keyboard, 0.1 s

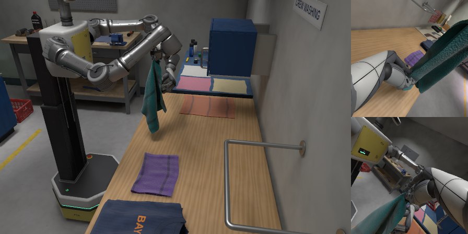R -98 466 1391, -18 87 47, -31 -50 81, 0, tips 18 48 133, 30 61 136, 6 61 136, -11 53 131. L -86 669 1446, -69 55 -48, -69 -29 66, 0, tips 17 -41 135, 26 -54 136, 4 -54 135, -12 -51 132. Base. Camera 1749, 0 51 86, 100 -1 0

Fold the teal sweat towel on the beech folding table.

-
